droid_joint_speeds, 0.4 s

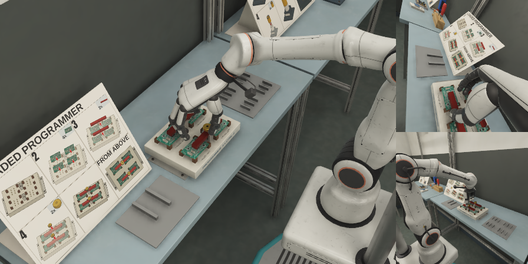R joints 4 -11 124 24 51 -79, 513 77 96, 1 1 -100, 77 63 1, 55, tips 25 25 178, 34 101 178, 9 101 178, -14 57 94, -31 56 84. Torso joints 396. Base. Camera 21 961 1121, 34 -61 -71, -88 -48 0

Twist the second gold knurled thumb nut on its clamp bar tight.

[0.03, 0.16, -0.15, 0.01, 0.03, -0.05, 0.72, -0.006, 0.010, -0.004, 0.000, 0.000, 0.000, 0.000, 0.000, 0.000, 0.000, 0.000, 0.000, 0.000, 0.000, 0.000, 0.000, -0.001, 0.000, 0.001]
